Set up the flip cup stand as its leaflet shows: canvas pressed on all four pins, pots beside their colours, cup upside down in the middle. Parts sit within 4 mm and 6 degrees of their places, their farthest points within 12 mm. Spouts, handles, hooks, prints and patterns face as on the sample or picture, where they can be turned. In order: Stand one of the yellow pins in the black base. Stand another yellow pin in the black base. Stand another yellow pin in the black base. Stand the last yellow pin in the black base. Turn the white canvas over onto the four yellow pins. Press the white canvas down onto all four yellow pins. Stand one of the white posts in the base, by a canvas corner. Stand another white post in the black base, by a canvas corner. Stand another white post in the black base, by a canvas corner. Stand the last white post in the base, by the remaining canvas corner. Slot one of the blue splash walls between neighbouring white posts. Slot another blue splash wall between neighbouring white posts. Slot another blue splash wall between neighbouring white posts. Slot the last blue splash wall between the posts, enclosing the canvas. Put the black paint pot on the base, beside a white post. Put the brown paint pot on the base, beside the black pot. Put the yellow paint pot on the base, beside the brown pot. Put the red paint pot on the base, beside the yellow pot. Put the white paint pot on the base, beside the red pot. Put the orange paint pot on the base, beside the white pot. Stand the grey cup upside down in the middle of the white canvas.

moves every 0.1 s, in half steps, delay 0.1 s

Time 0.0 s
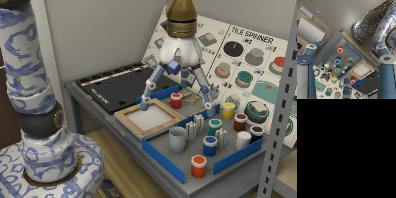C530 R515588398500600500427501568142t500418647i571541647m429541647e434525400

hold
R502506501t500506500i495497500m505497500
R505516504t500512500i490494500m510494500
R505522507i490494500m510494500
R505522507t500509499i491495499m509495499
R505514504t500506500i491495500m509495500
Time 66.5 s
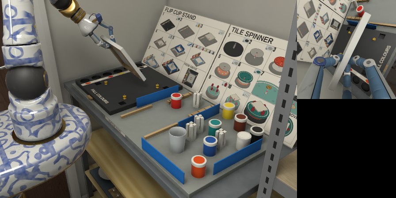C530 R457607549568572512434567466010t500482646i505507642m490508643e410517474

R493522486516496467500
R497524485516494467500t499524486i498483494
R499526487518494467500
R501528488517494469500
R505532489517494469500t499525485i499483495m512481488e456536557
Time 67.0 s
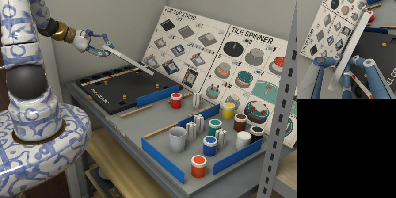C530 R456613546585545526460589476010t500482646i505507642m490507643e403519479

R507534489520496468500
R507534489520496468500t499525485i500483495
R507536489519494470500
R509532490517494473500t499525485i501483495m511481488
R506526493514496477500
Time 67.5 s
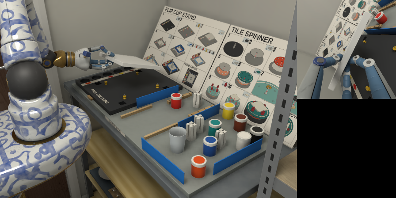C530 R458622543592514536488599491010t500482646i506507642m490507643e391533497

R503518495510498484500
R503510497507500489500
R503504497
R502502499500500498500t499526484i502484496m511480488
hold
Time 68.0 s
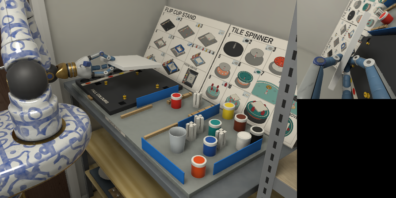C530 R458625542593502538499600498010t500482646i506507642m490507643e385546506

hold
R500520502504502501500
R497542503505504503500
R497552505507504504500
R499552504509504504500
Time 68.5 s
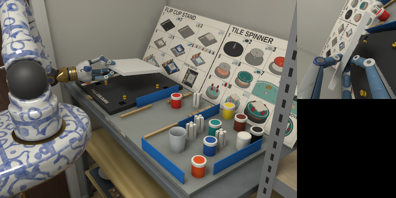C530 R458632543593502536498600500010t500482646i506507642m490507643e384550510

R499540504507504504500
R499526504
R500512500501502502500
hold
R500498500500500500500t499526484
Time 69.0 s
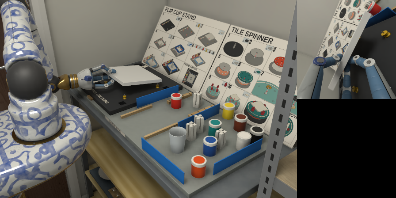C530 R458640544594503534495600505010t500482646i506507642m490507643e384559515

Rt499526483
Rt499527484i502484497
Rt499527484
R500502500t499527484m511480489
R500506500500498500500t499527483
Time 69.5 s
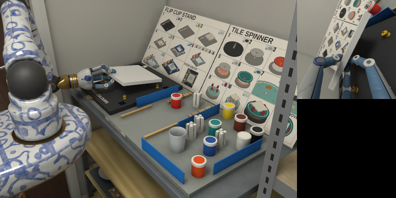C530 R458640544594503534495600505010t500482646i506507643m490507643e384558514

R500508500
R499508498
R499506498
hold
hold
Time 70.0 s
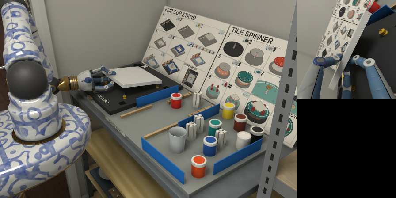C530 R458642544594504535494600505010t500482646i507507643m490507644e383560515

hold
R500498500502498500500
hold
R500502498
R500506498
hold
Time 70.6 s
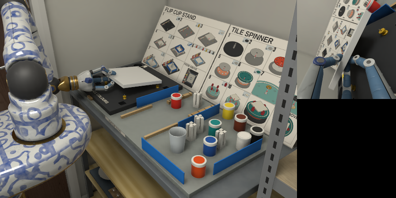C530 R458642543593504536494600505010t500482646i507507643m490507644e383560515

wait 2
Rt499525485m510481489
Rt499525485i503485497m509482489
Rt499524486m509482490
Rt499524486i503486497m508482490
Rt499523487m508483491
Rt499523487
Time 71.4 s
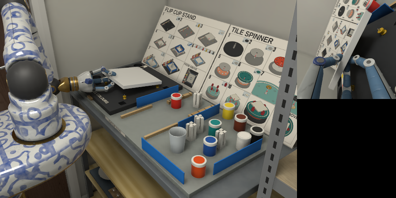C530 R458643543593504536494600505010t500482646i507507643m490507644e383561516

Rt499522488i504487498m507484492
R500500500500498502500t499520489i504489498m505485493
R498500500498500501500t499518490i505490499m504486494
R498500500498500501500t499517491m503487495
Rt499517492i505491500m503488495
Rt499516492
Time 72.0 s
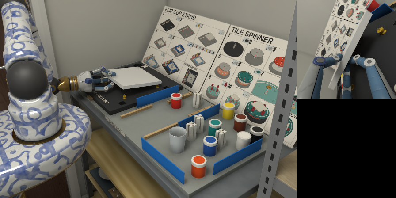C530 R457643543593506536492600504012t500482646i508507643m490508644e383560515

Rt499516492i505492500
Rt499515493i505493500m502489496
R500500500500500502500t499513494i505494501m501490497
R500500498497500503500i506495501m500491498
Rt500512495m500492498
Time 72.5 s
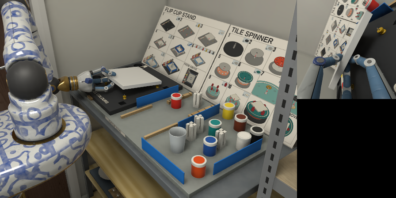C530 R457643543593507536491600504013t500481646i508507643m489508644e384560515

R500500500t500511495m500492498
Ri506496501
Rm500492498
Rt500510496m499493499
R500500500499500504500t500509496i506497501m498494499
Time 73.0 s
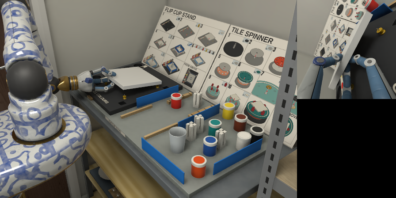C530 R457643543593507536491600503014t500481646i509507643m488508644e384559515

R500502500t500508497i507498502
R500502498497500503500
Rt500507497m498494499
R500498500500500500500m498495499
hold
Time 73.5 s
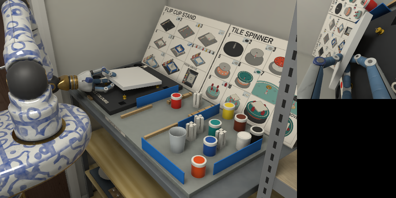C530 R457644543593510536488599501016t500481646i510508644m488509645e385558514

Ri505498501
Rt500506498m498495500
R500500498499500504500
R499502498497500505500i505499502m497496500
Rt500505498
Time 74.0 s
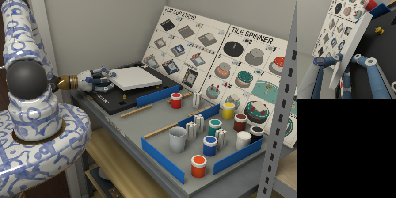C530 R457644543593512536487599501017t500481647i511508644m487510645e385557514

hold
hold
R500500498496500507500i504498501m498496500
R499502498493500513500
R499502498494500509500
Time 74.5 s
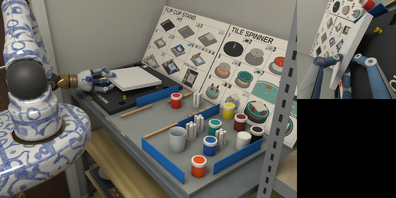C530 R457644543592516535483599498018t500481646i512509645m486510645e386555513

hold
hold
R500500500
R500500500500500502500
R500504500496500509500
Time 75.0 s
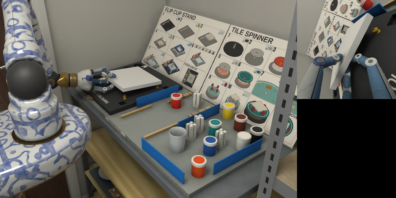C530 R457645543592519535481598496018t500482646i513509645m486510646e387553512

R498506500491500514500
R498504500493500511500
hold
hold
hold
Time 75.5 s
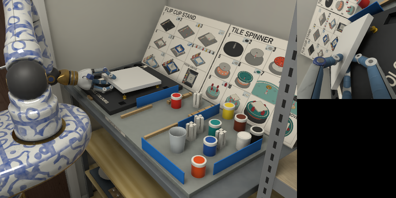C530 R457646543590527534474596492019t500482646i513510646m486510646e390549511

R500504498493500511500
R500506498487500520500
R500504498490500516500t500503500i500497499m501497499
hold
hold
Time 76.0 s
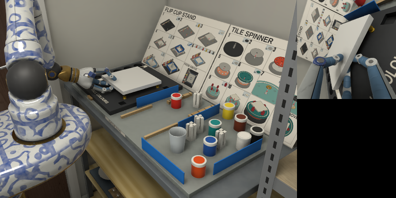C530 R457647542587537531465593486019t500483646i513512646m485511646e393544508

hold
hold
R500502500
R500506500
R500510500
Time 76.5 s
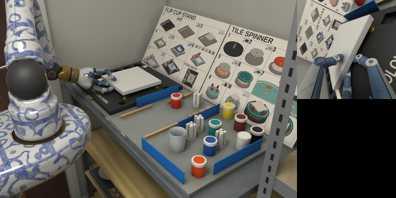C530 R457647542587537531465593486019t500483646i513512646m485512646e393544508

hold
hold
hold
R500500500500500500500t500501500i501497499m500497499
Rt500495500i506500500m495500499
Rt500488500i512503500m490503500
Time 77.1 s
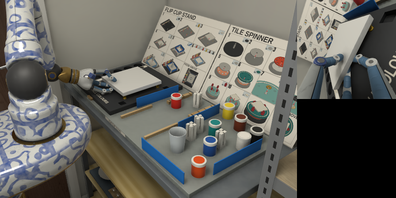C530 R457648542588537531466593486020t500483646i513512646m485512646e393546509

Rt500487500i513504500m488504500
Rt500489501i512503501m490504501
Rt500495500i506502500
hold
hold
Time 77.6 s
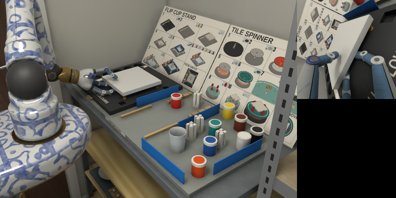C530 R457648542587537531466593486045t500469646i527515647m474514646e393545509

Rt500501500m498502500
Rm498503500
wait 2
R490500498
R479500493m498503501
R468500488
R464498487m499504501
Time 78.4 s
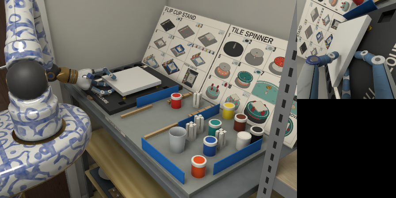C530 R454648542587537532465593486046t500469646i527516646m472515646e392545509

R470488489
R479480491m500503500
R491486496m501499500
R498494500m501498499
hold
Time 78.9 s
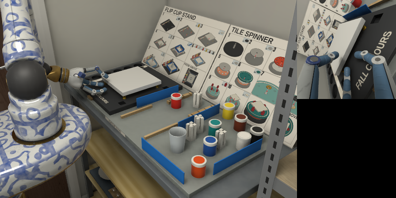C530 R447645539587537532465593486048t500469646i527516646m472518647e389542505

hold
R500484500498504508500t500502500i498499500m502498500
R502468500498506516500t500504500i497498500m503497500
R506456501499508522500m503497500
R510452502498512528500t500504500i497498500m504498500
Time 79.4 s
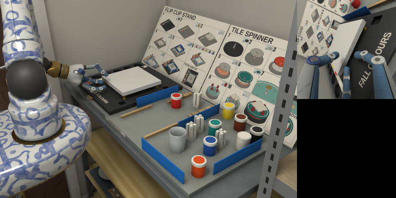C530 R447642539586542529460591486043t500471646i526515646m474515646e393537501

R528464504499512533500t500504500i497498500m504498500
R548484505498512534500t500504500i497498500m504498500
R560496506496514534500t500504500i497498500m504498500
R562500506497514532500t500504500i497498500m504498500
R564500507499514533500t500504500i497498500m504498500
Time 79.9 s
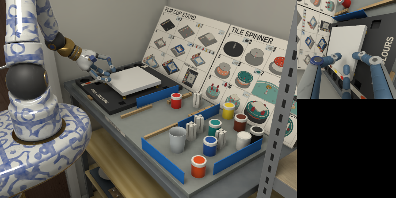C530 R457635540572567518434574490032t500477646i522512646m479512646e408524487

R564500507499512533500t500504500i497498500m504498500
R564500509499512533500t500504500i496498500m504498500
R564500509499512533500t500504500m504498500
R566502507499512533500t500504500i496498500m504497500
R567502505498512534500t500504500i496498500m504497500
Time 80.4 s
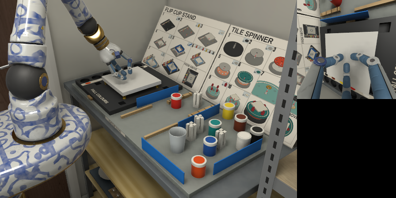C530 R474636542550586509414550499020t500483646i517510646m485509646e423523484

R566502507498512534500t500504500m504497500
R566502507499512533500t500504500i496498500m504498500
R565502505499512533500t500504500i496498500m504498500
R565502505500512533500i496498500
R560504506499512531500i496498500
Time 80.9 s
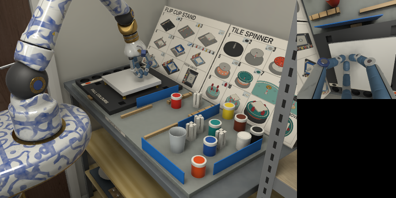C530 R492637543522598502403521509008t500489646i512507646m490506647e445529484

R552508504498510526500t500501500i498498499m503498499
R536520502500506518500t500505497i493496496m508495495
R520528501500504510500t500501500i499499500m501499500
R508528500t500499501m498501501
R502526500500500500500m498501501
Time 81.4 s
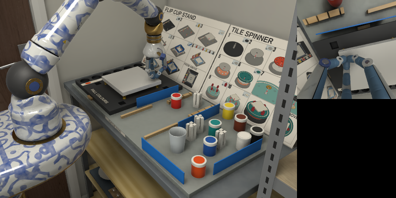C530 R503641544500600500401500517000t500492645i508504645m494504645e461541486

R500526500e502510511
R500532500i500500501e502512511
R500528500m498501501e503510507
Rt500498501m498501502e503508505
Ri501501502m497501502
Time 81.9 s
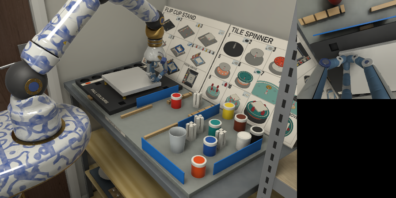C530 R504644544500600500401500517001t500492646i507504645m493504645e461543487

hold
R500520500t500496502i503502503m495502503
R500504500t500495502i504502503
R497484505i504503503m494503503
R482468525t500496501i505503503m494503503
R464462547t500500499i501501500m499501500
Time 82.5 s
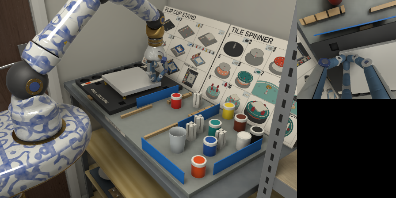C530 R504643544500600500401500517007t500488648i510506647m490506647e461542487

R453476567t500502499i499499499m501499499
R449492578m502499498
R444500579m502499499
R444500579
R450502575
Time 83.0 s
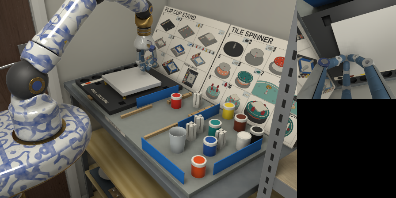C530 R491638562500600500401500517007t500489647i510506647m489506647e455545496

R456506564
R472516541
R485526519
R496530507
R498528501
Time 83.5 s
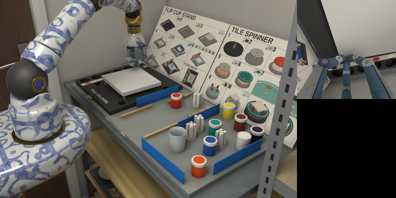C530 R481641576500600499401500517007t500489647i510506647m490506647e452553505

R500528498
R502528499i501501500
R500526498
R500526500i502501501
hold
